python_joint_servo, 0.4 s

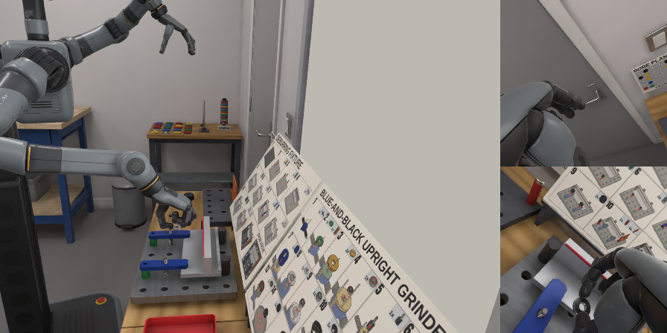R joints -40 49 13 119 36 -45 23, 365 -516 921, 0 -2 -100, 97 -24 0, 8, tips 17 28 108, 25 62 109, 6 44 66, -13 42 58. L joints 101 57 -54 96 -100 99 -121, 512 33 1384, 0 0 -100, -100 0 0, 96, tips 17 13 122, 29 -106 123, 6 -107 125, -18 -107 121. Torso joints 779. Base. Camera 159 -1385 1412, 41 85 -32, 91 -42 4
right.servo_j([-0.701, 0.850, 0.230, 2.073, 0.620, -0.784, 0.396])
right.gripper.move(0.008)
right.move_thumb(0.017, 0.028, 0.108)
right.move_index(0.025, 0.062, 0.109)
right.move_middle(0.006, 0.044, 0.066)
right.move_ring(-0.013, 0.042, 0.058)
left.servo_j([1.759, 0.994, -0.936, 1.681, -1.751, 1.725, -2.107])
left.gripper.move(0.096)
left.move_thumb(0.017, 0.013, 0.122)
left.move_index(0.029, -0.106, 0.123)
left.move_middle(0.006, -0.107, 0.125)
left.move_ring(-0.018, -0.107, 0.121)
torso.move(0.779)
base.move(0.000, 0.000, 0.000)

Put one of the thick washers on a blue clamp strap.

right.servo_j([-0.818, 0.931, 0.375, 1.914, 0.902, -0.656, 0.207])
right.gripper.move(0.000)
right.move_thumb(0.017, 0.032, 0.106)
right.move_index(0.025, 0.058, 0.108)
right.move_ring(-0.013, 0.041, 0.059)
left.servo_j([1.758, 0.994, -0.937, 1.680, -1.751, 1.725, -2.108])
